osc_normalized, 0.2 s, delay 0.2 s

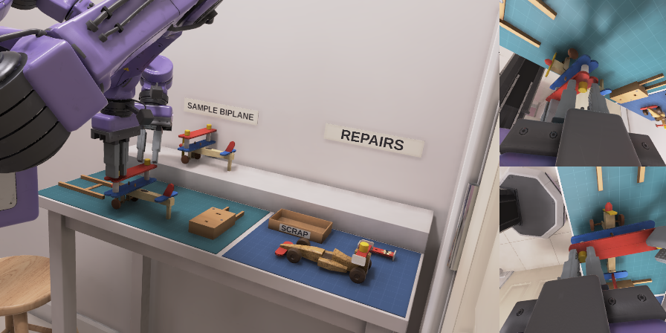R 382 79 102, 0 0 -100, 95 31 0, 14. L 486 118 107, -31 -34 -89, 74 -67 0, 23. Base. Camera -89 -726 409, 71 64 -29, 69 -72 10

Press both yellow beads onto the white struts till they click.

[0.001, 0.001, 0.054, 0.000, 0.000, 0.000, 0.41, -0.008, -0.009, 0.032, 0.000, 0.000, 0.000, 0.41, 0.000, 0.000, 0.000]
